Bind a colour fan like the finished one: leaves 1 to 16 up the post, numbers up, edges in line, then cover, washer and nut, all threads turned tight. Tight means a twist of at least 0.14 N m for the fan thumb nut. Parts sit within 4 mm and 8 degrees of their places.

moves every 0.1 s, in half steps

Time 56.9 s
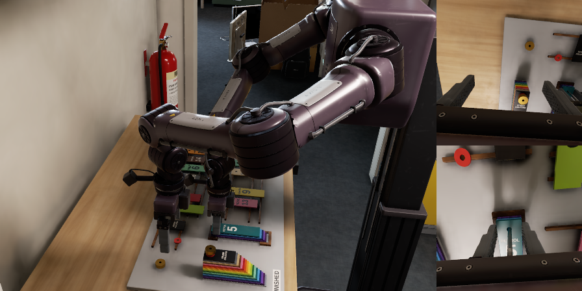C530 R505709501500600500511500599039e528606564 L477673453500600500511500599110e521578400

R503502503500500500509
R503500503
hold
hold
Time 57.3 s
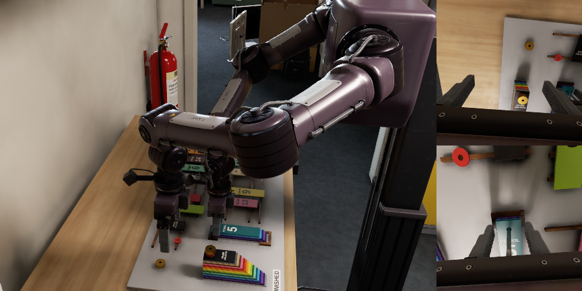C530 R505710501500600500511500599048e528606563 L477673453500600500511500599110e521578400

hold
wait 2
R501472501
R501444504
R497420511
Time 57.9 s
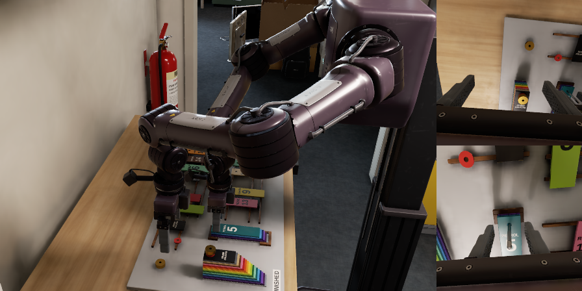C530 R505704502500600500511500599048e527604566 L477673453500600500511500599110e521578400

R496412524
R484438557e489464554
R473476588e501472568
R464504602500500500500e511484569
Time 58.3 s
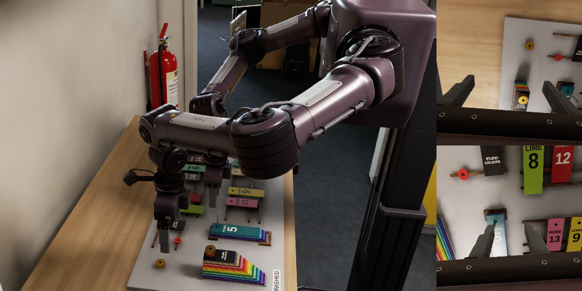C530 R501691513500600500511500599048e525597578 L477673453500600500511500599110e521578400

R466516604e515490562
R469522601e518492556
R469522598e518492548
R467524599e519494541
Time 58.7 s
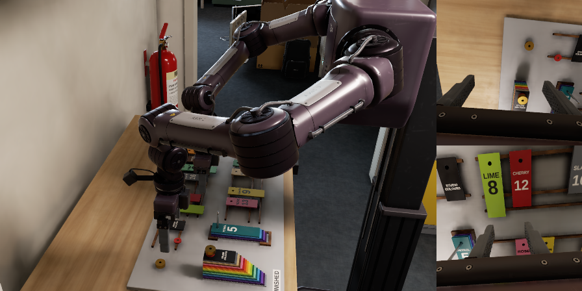C530 R493696535500600500511500599048e529595592 L477673453500600500511500599110e522578400

R466524601e517496534
R467524602e514494528
R467524599e512494522
R467522599e506496514
